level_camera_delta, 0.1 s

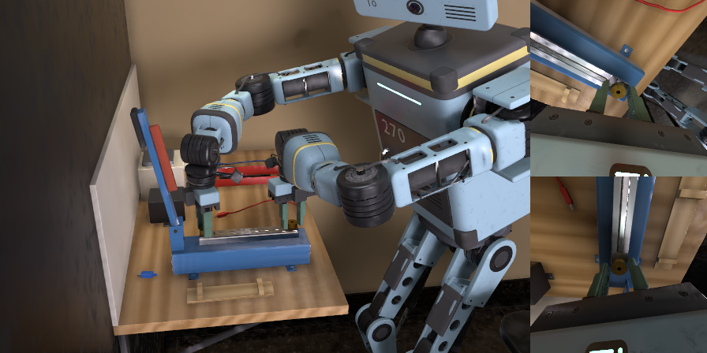R -155 708 1178, 0 100 0, 41 0 -91, 33. L 59 708 1205, 0 100 0, 91 0 41, 33. Base. Camera 811, 0 44 90, 100 1 0

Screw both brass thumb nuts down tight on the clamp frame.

R500500500500447500500 L500500499500448500500 B500500500
